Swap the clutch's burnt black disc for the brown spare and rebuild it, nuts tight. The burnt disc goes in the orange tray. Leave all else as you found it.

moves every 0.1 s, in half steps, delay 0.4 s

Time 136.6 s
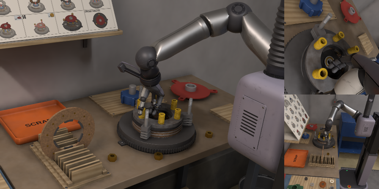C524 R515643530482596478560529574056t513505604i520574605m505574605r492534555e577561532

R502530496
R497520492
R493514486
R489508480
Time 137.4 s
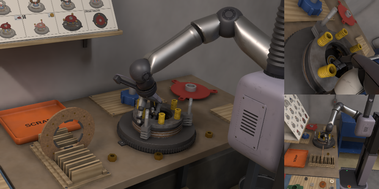C524 R515650529489599487562517576056t513505604i520574605m505574605r492534555e570565528

R487502479i500497500m500495500e486524498
R491502481497500503500i500495501m500492500
R493500484493500506500i500493501m500490500
R495498487490500509500i500490501m499487500
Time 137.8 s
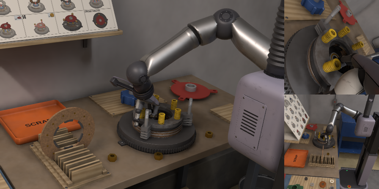C524 R513650527489599487562517576061t513505604i520577605m505579605r492534555e568566527

R496496490486500512500i500489501m499485500
R498494490484498513500i500487501m499484500
R497492492481498516500i499487501m499482500
R498490490483498515500i499486500m499482499
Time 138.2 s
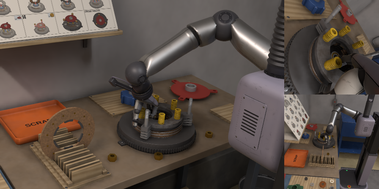C524 R512650526487598485562520576064t512505604i520580605m506582605r492534555e568566528

R498488490483500515500i499486500m499481499
R498486490486500514500i500485500m499481498
R498482490486500514500i500485500m499480498
R499480493486498514500i499484500m499481497
